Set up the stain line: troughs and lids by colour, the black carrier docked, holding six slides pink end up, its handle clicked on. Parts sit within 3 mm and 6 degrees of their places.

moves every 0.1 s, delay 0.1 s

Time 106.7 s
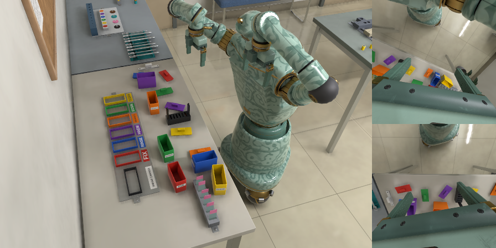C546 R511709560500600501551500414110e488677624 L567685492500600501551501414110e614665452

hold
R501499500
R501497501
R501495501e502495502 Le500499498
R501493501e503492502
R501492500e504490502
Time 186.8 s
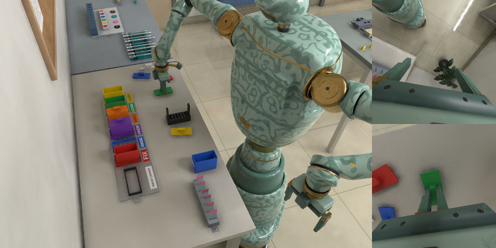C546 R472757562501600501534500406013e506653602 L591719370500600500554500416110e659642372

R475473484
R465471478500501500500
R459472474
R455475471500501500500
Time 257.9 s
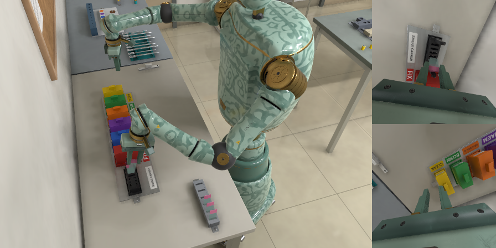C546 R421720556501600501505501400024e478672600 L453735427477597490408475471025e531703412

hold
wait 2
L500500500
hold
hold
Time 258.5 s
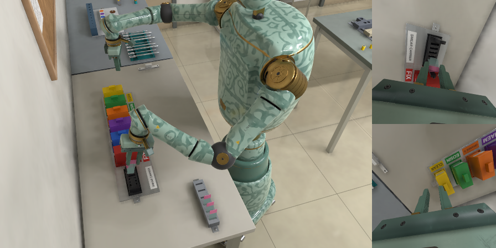C546 R422720556501600501505500400024e478672600 L453735427476597490408474471025e531703412

hold
L501501499
L501503499
L502505499
L502505499501501500500
L501505500
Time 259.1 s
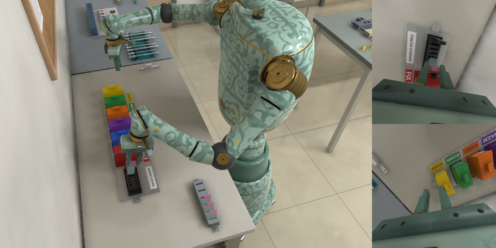C546 R422720556501600501505500400024e478672600 L453737426476597490408474471025e531704412

L500505500
L501504501500500499500
L502502501500500498500
L501500500501500496500
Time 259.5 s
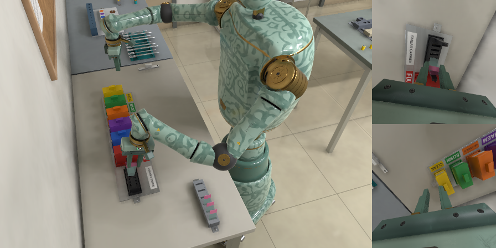C546 R422720556501600501505500400024e478672600 L453739426477597491407475471025e532705412

L499500500502499495500
L498501499502499493500
L497502499502500493500
L497502499502500494500
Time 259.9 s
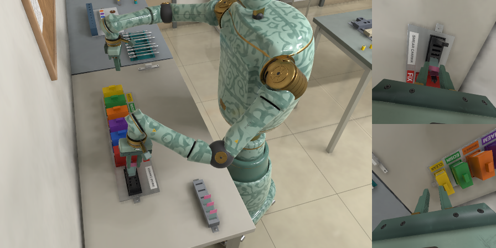C546 R422720556501600501505501400024e478672600 L453740426484598493406482470025e529702414

L498502499502500495500
L498502499501500495500
L498503499501500495500
L498504499501500495500
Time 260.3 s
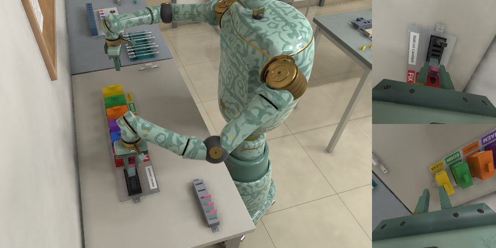C546 R422720556501600501505501400024e478672600 L451741426492600496405491470025e525699416

L498504500501500496500
L498504500501500497500
L499504499501500497500
L500505500
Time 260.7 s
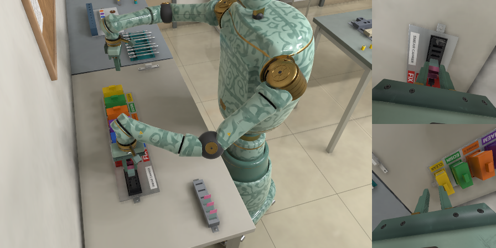C546 R422720556501600501505501400024e478672600 L450743425498600498405498470025e522697419

L500504500500500499500
L500503500
hold
hold
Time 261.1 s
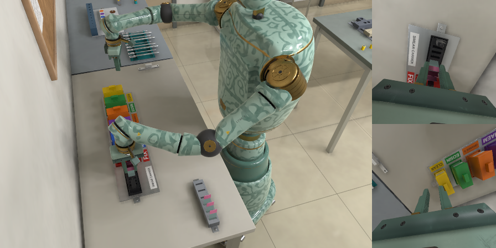C546 R422720556501600501505501400024e478672600 L450745425501600498405500470025e521696420

L501499500500500500510
hold
hold
L500494500
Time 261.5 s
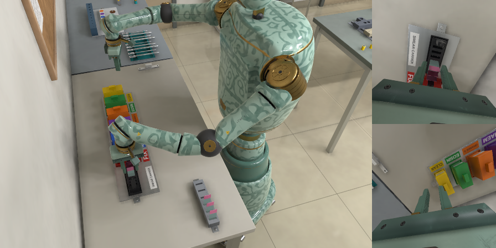C546 R422720556501600501505500400024e478672600 L450745425501600498405500470035e521696420

L501486499500500500507
L511477495
L525472490
L540476483e528503459
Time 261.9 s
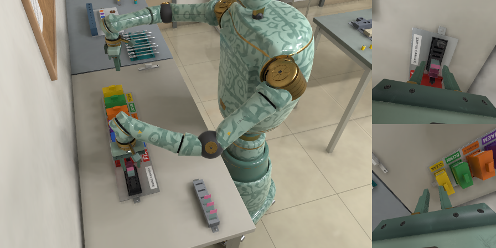C546 R421720556501600500505500400024e478672600 L453738424500600498405500470042e521696418

L552485478e539495443
L560494476500500498500e547492442
L563500476
L563502476
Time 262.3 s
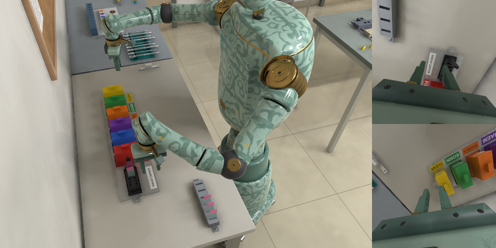C546 R422720556501600500505500400024e478672600 L474732416500600497405499470042e537695398

L562503476
L562503476500500498500
L562504475e561489476
L559505476e562487482
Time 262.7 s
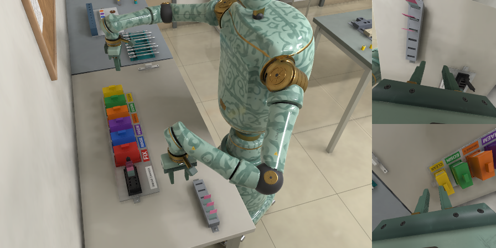C546 R422720556501600500505500400024e478672600 L500733406501600496405500470042e561693383

L555507478
L542508483
L526509489
L512507495
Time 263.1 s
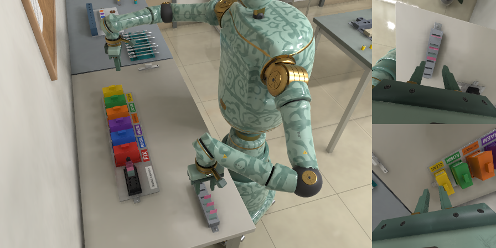C546 R422720556501600500505500400024e478672600 L520735398502600496404501471042e585686377

hold
hold
L500500500499500500500
L500500500
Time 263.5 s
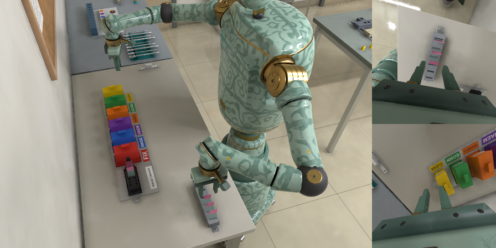C546 R422720556501600501505500400024e478672600 L522737398502600496404501471042e588684376

hold
hold
L501507499
L501515499
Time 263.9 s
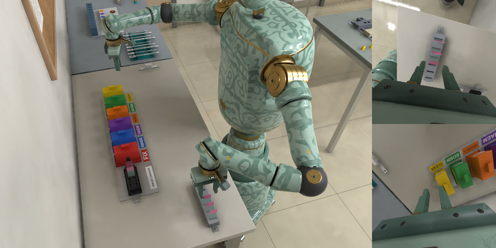C546 R422720556501600501505501400024e478672600 L521737398502600495404501471042e588685376

L501519500
L501517500
L501511500
hold
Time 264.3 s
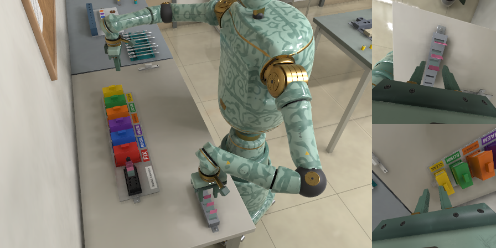C546 R422720556501600501505500400024e478672600 L522744397502600496404501471042e589688378

hold
hold
L501499500500500500480
hold
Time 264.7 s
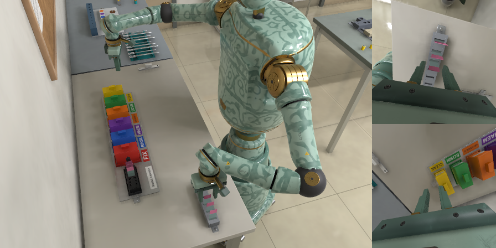C546 R422720556501600501505501400024e478672600 L522745397502600496404501471042e589689378

hold
hold
L500496500
L500490500
L500479500
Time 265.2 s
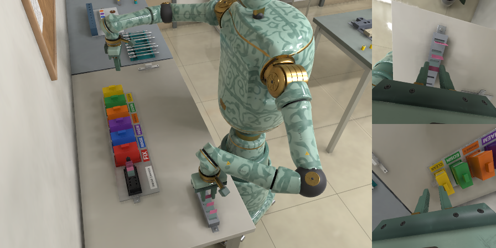C546 R422720556501600501505501400024e478672600 L522744397502600496404501471025e589688378

L499468500e495486493
L490463504499500501500
L474466511499500502500
L459472517499500504500
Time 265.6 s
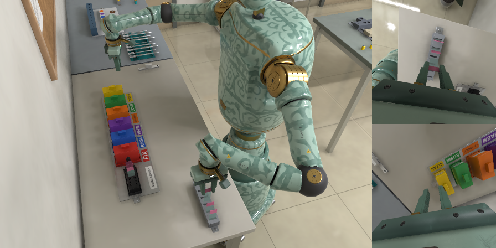C546 R422720556501600501505500400024e478672600 L521735398502600495404501471025e586684376

L450477521499500505500
L446481522499500506500
L446483522499500507500e447510518
L446485522499500507500e449508521
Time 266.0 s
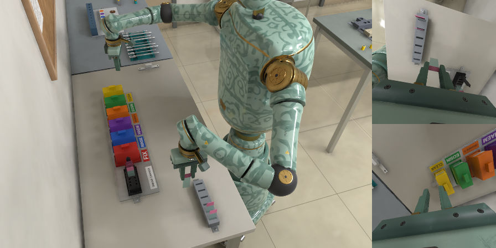C546 R422720556501600501505501400024e478672600 L501723405495600494405494470025e565687378

L446485523498500507500e450505524
L445488523498500507500e453505528
L445492523499500507500e457507533
L448502521499500507500e463514537
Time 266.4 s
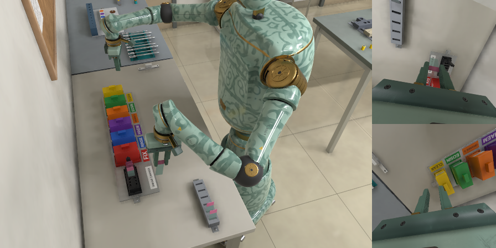C546 R422720556501600501505501400024e478672600 L478717414486599491406484470025e544689388

L451517520499500507500
L461531516499500506500
L476539510
L489537504
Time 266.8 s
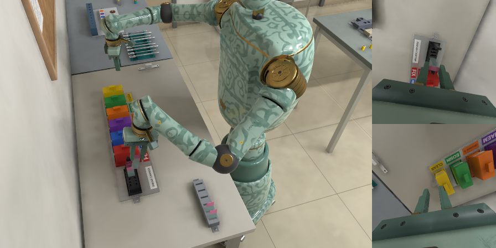C546 R421720556501600501505500400024e478672600 L457723422479597490407477471025e531696404

L496529501
L500518499
L501508499
L501502499500500501500
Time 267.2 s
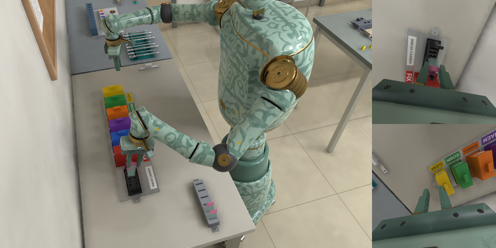C546 R422720556501600501505501400024e478672600 L454735423477597490408476471025e532701408

hold
hold
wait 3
L501501500
L501503500
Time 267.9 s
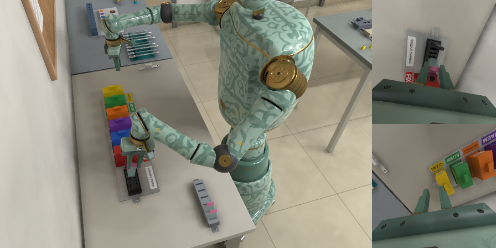C546 R422720556501600501505500400024e478672600 L454736423477597490408475471025e532702408

L502505500499501500500
L501505500
L501505500
L501505500
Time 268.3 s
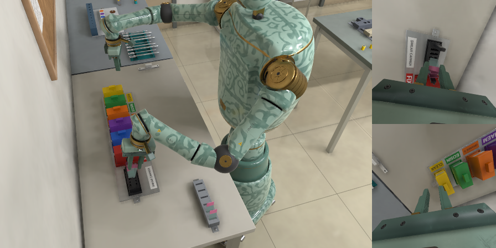C546 R422720556501600501505500400024e478672600 L454737423477597489407475472025e533702408

L502503500501500499500
L502501500501500498500
L500501500501500496500
L498501500502500494500
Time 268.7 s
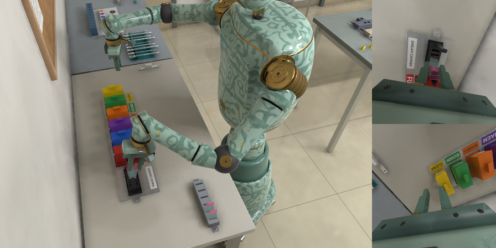C546 R422720556501600501505500400024e478672600 L455739423478597490407476472025e533703408

L497501500502500493500
L497501499502500493500
L498502499502499494500
L498503499502499494500
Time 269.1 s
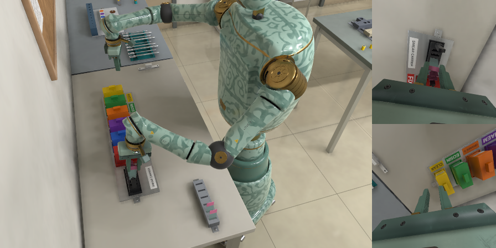C546 R421720556501600501505501400024e478672600 L453740423487599493405486471025e529700411

L498503500501500495500
L498503499501500495500
L498504500501500496500
L498504499501500496500
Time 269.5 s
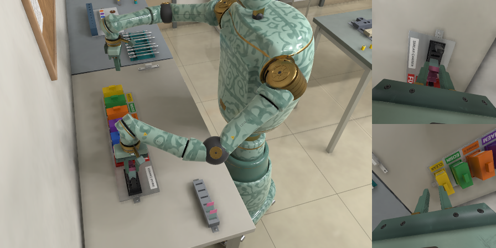C546 R421720556501600501505501400024e478672600 L452741422495600495405494470025e525697413

L499505499501500497500
L499504500501500497500
L500504500
L500503500500500499500
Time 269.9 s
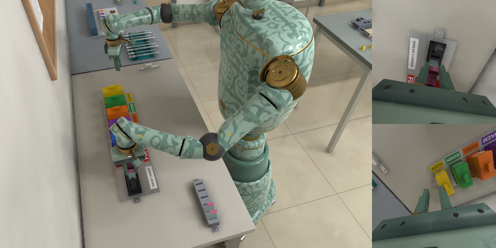C546 R422720556501600501505501400024e478672600 L451744422500600497405499470025e522695416

hold
L500500500
hold
hold
L501500500500500500510
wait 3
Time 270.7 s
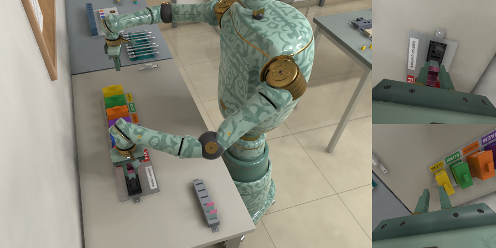C546 R422720556501600501505500400024e478672600 L451745422501600497405500470025e522695416

hold
hold
hold
hold
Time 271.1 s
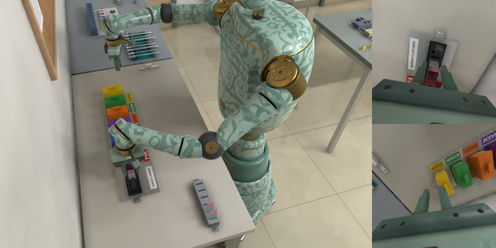C546 R422720556501600501505500400024e478672600 L451745422501600497405500470035e522695416

L500496500
L500489500
L506481497
L517473493
L530473486500500499507
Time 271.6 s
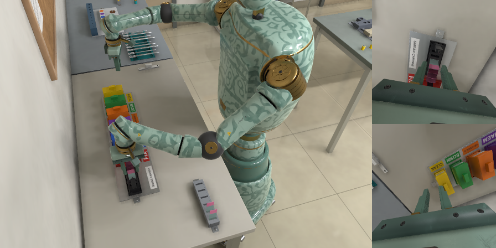C546 R421720556501600501505500400024e478672600 L451742422501600497405500470035e522695415

L543480480
L551489476e541498452
L555496475500500499500e546494452
L556499475e549494459
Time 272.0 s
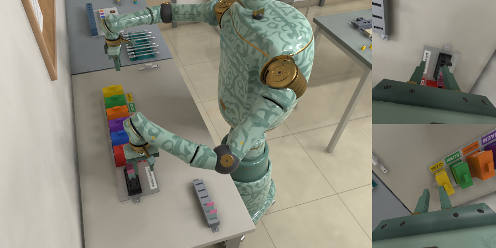C546 R422720556501600500505500400024e478672600 L468732415501600496405500470042e534695400

L555500476e550496466
L555500476e552494470
L556501475e554491474
L556501475e557487477
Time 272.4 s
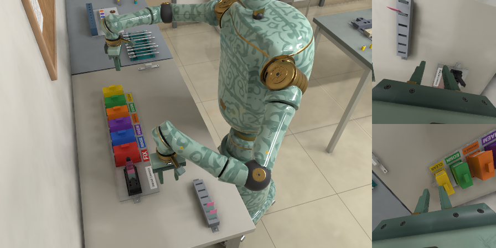C546 R422720556501600500505500400024e478672600 L491731405501600496404500470042e556693385

L556503475e558484481
L553505476499500499500e557480485
L548509478e552477490
L537511483
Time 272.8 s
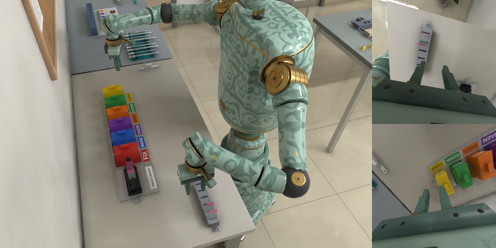C546 R422720556501600500505500400024e478672600 L513732395501600495404500471042e580687377

L522512490500500499500
L509510496
L503505498
hold
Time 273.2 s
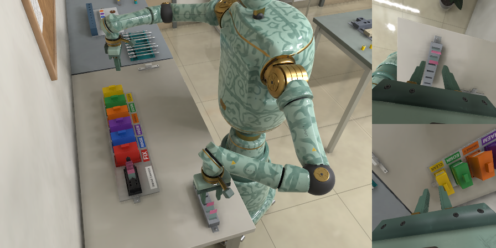C546 R422720556501600500505500400024e478672600 L523737391502600495404501471042e592682375

hold
hold
hold
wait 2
L501507500500499500500
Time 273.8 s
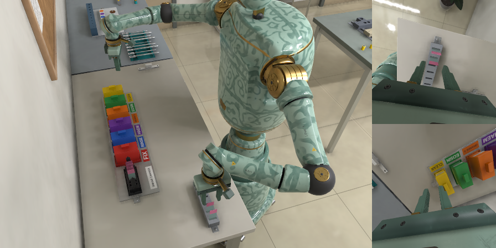C546 R422720556501600501505501400024e478672600 L524737390503600495404501471042e592682375

L501514500501499500500
L501518501
L500516500
L501510500
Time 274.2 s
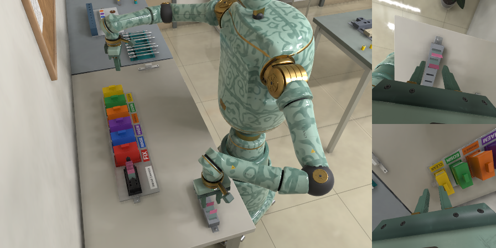C546 R422720556501600501505501400024e478672600 L524743391503600496405501470042e592684377

L501503500500500500480
hold
hold
hold
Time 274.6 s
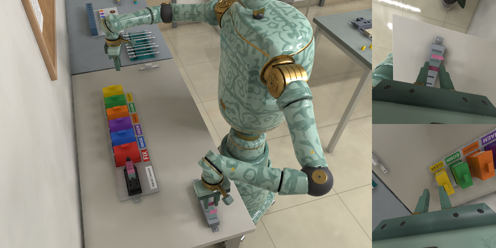C546 R422720556501600501505501400024e478672600 L524744390503600496405501470025e593686377

L500498500
L500492500
L500484500
L500471500
L497461502
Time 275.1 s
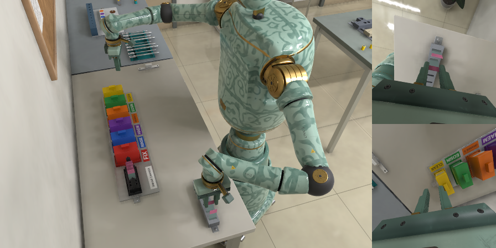C546 R422720556501600501505501400024e478672600 L524741390503600496405501470025e592684376

L482460509499500502500
L466465516499500504500
L452472521499501505500
L445476524499501506500e442519511
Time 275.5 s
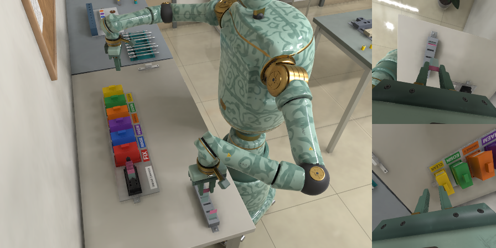C546 R422720556500600501505501400024e478672600 L517726394500600495405498470025e584680374

L443480526499500507500e440515515
L444481526498500507500e442509517
L444482525498500507500e444504520
L443483526498500507500e447502524
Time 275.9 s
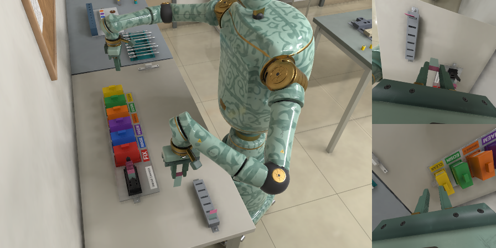C546 R422720556501600501505501400024e478672600 L494718403492599493405490470025e560686379

L442488526499500508500e450505530
L444496526499500508500e455511536
L449514523499500507500
L457531520499500506500
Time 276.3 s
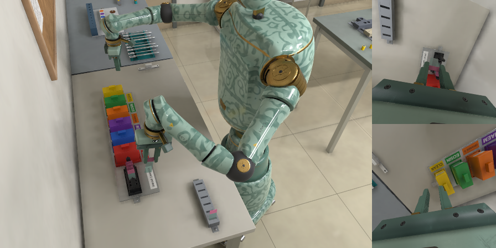C546 R422720556501600501505501400024e478672600 L469713414483598491406481471025e538688391

L471544513499500505500
L484547507
L494539502
L499528501
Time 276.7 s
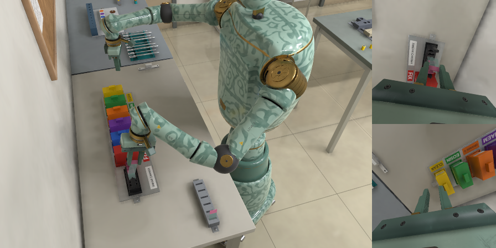C546 R421720556501600501505501400024e478672600 L455728419477597490408475471025e532699405

L501515499
hold
hold
L501500500
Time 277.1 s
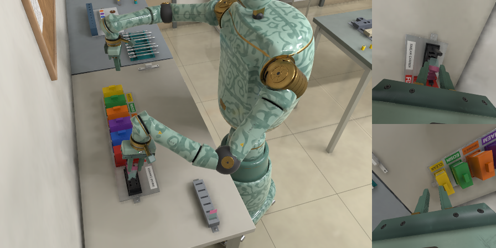C546 R422720556501600501505500400024e478672600 L455736420476597490408475471025e534702407

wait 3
L501501500
L501503501500500499500
L501505501
L501505501
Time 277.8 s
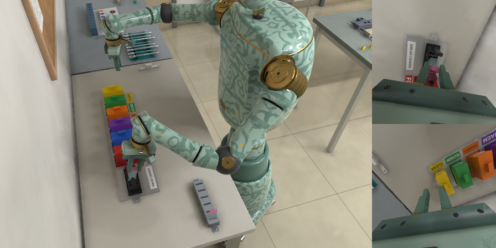C546 R422720556501600501505501400024e478672600 L455736420477597490408475471025e534702407

L501505500
L502504500
L503502500501500499500
L501501500501500496500
